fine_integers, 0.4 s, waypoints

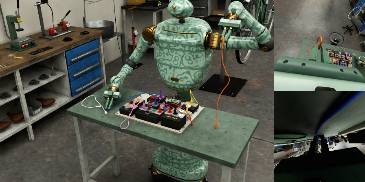R 525 -309 875, 81 20 -56, -24 97 1, 12. L 347 388 1384, 78 -1 -63, 0 -100 2, 11. Base. Camera 1938 888 1877, -75 -51 -43, -54 84 -5
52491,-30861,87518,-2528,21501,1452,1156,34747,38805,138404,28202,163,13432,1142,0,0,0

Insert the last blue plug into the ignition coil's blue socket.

52419,-30859,88734,-2530,21559,1458,46,34770,38815,138405,28199,162,13434,12,-1,-1,0
